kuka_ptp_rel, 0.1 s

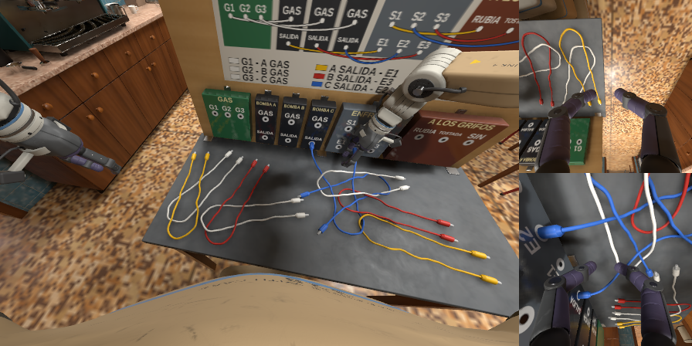R joints 106 34 -125 77 -55 23 -22, 488 -301 106, 7 19 -98, -93 36 0, 26, tips 0 -22 146, 0 21 146. L joints 145 60 -127 130 -76 17 55, 339 363 244, 20 -4 -98, 17 99 0, 27, tips 0 22 146, 0 -22 147. Torso joints 528. Base. Head 0 54. Camera 93 0 568, 58 0 -81, 0 -100 0

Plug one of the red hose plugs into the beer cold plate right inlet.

R: PTP_REL {A1 -1.56, A2 -1.53, A3 0.08, A4 -2.28, A5 -0.51, A6 0.46, A7 -3.89}
